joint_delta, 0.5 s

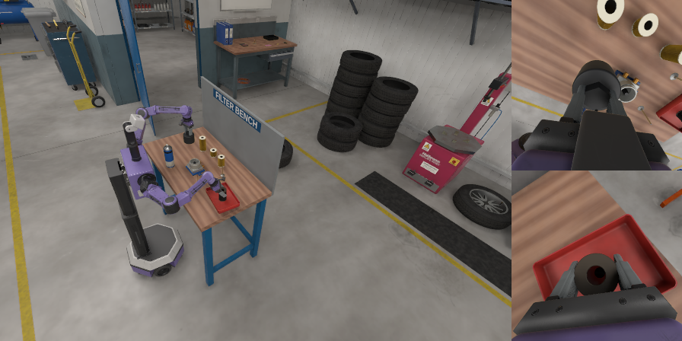R joints 138 75 46 112 51 79 34, 562 -403 1089, 54 -18 -82, -31 -95 1, 61. L joints 158 20 33 79 8 -112 88, 502 195 1281, 0 0 -100, 42 -91 0, 41. Torso joints 790. Base. Camera -13 -1639 2517, 43 62 -66, 86 -50 9

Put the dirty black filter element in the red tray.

R488498496496501486508533 L502500500500501499501490 B500500500
